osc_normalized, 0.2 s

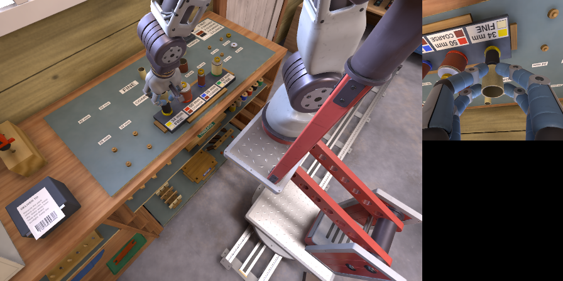R 634 217 959, 33 -7 -94, 21 98 0, 9, tips 18 -13 145, 18 12 144, -18 23 147, -18 -23 147. Base. Camera 237 460 1444, 31 -38 -87, -77 -64 1

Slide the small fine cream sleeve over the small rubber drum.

[0.000, -0.001, -0.025, 0.000, 0.000, 0.000, 1.00, 0.000, 0.056, -0.019, 0.000, -0.087, -0.028, 0.000, -0.086, -0.030, 0.000, 0.085, -0.030, 0.000, 0.000, 0.000]
